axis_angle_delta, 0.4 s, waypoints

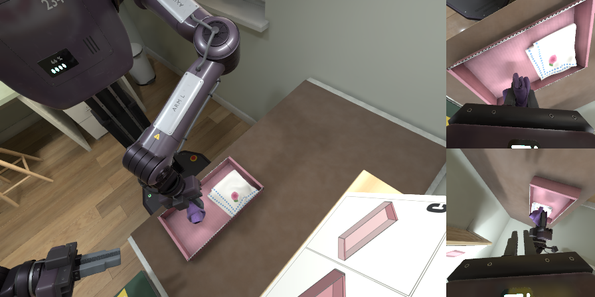R 456 -221 255, 35 81 -47, -86 8 -51, 12. L 443 -16 111, 28 9 -96, 48 85 22, 15. Base. Camera 696 -22 736, -46 28 -84, 68 72 -14

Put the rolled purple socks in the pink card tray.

right position: 0.0 0.0 0.0
left position: -0.5 -0.2 -1.4; rotation: -0.31 0.43 0.85 10.5; gripper: 1.0
base: 0.0 0.0 0.0
